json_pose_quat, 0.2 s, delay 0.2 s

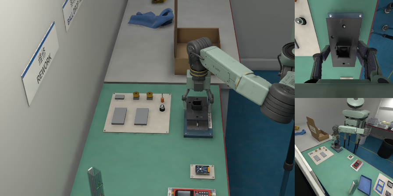R 581 -31 77, 1 0 -100, -98 21 -1, 76. Base. Camera 892 1244 1059, -8 -81 -58, -99 13 -4
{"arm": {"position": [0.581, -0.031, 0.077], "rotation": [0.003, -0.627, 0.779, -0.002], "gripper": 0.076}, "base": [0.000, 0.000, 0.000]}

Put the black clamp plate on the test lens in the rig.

{"arm": {"position": [0.580, -0.031, 0.073], "rotation": [0.001, -0.627, 0.779, -0.001], "gripper": 0.063}}
